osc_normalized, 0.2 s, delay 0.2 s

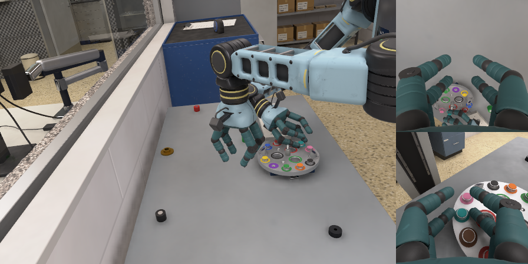R 306 -57 54, -65 65 -39, 71 70 0, 21, tips 19 -19 131, 19 19 131, -19 19 131, -19 -19 131. L 507 153 145, 0 1 -100, 84 -54 0, 30, tips 18 23 131, 19 -23 131, -19 -22 131, -19 23 131. Base. Camera 540 767 531, 7 -88 -46, -99 -2 -11

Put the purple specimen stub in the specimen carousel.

[0.018, -0.062, 0.068, 0.000, 0.002, -0.028, 0.61, 0.000, 0.000, 0.000, 0.000, 0.000, 0.000, 0.000, 0.000, 0.000, 0.000, 0.000, 0.000, 0.000, 0.000, 0.000, 0.000, 0.000, 0.000, 0.47, 0.000, 0.000, 0.000, 0.000, 0.000, 0.000, 0.000, 0.000, 0.000, 0.000, 0.000, 0.000, 0.000, 0.000, 0.000]
